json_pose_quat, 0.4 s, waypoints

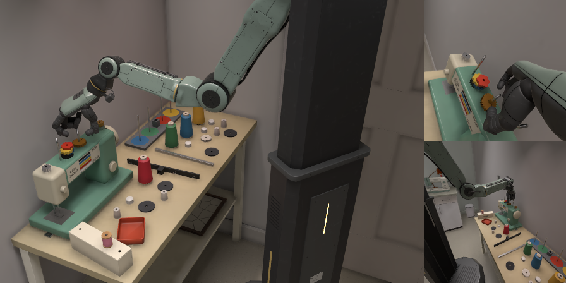R 489 489 259, 2 5 -100, 31 95 6, 31, tips 21 21 131, 21 91 132, 8 52 90, -13 48 80. Base. Camera -918 764 1102, 74 -41 -54, -48 -88 0
{"arm": {"position": [0.489, 0.489, 0.259], "rotation": [0.004, 0.156, 0.987, 0.027], "gripper": 0.031, "thumb": [0.021, 0.021, 0.131], "index": [0.021, 0.091, 0.132], "middle": [0.008, 0.052, 0.090], "ring": [-0.013, 0.048, 0.080]}, "base": [0.000, 0.000, 0.000]}

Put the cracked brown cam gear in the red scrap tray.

{"arm": {"position": [0.489, 0.487, 0.225], "rotation": [0.003, 0.154, 0.988, 0.026], "gripper": 0.028, "thumb": [0.021, 0.023, 0.129], "index": [0.021, 0.089, 0.131], "ring": [-0.013, 0.049, 0.080]}, "base": [0.000, 0.000, 0.001]}
